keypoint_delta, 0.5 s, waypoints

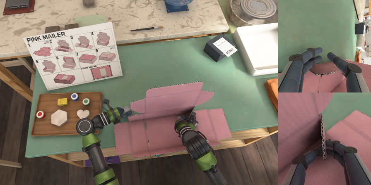R 216 943 312, 34 72 60, 87 0 -50, 0, tips 0 -5 144, 12 8 146, -12 9 145. L -69 912 351, 59 66 47, 66 -73 18, 12, tips 0 15 145, 12 -14 147, -12 -14 147. Base. Camera 1828, -3 90 44, 100 3 0

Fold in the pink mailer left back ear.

R499518500497504496497504496t500528482i500477488m500475488 L514501445484509507483497519t500500500i500500500m500500500 B500500500
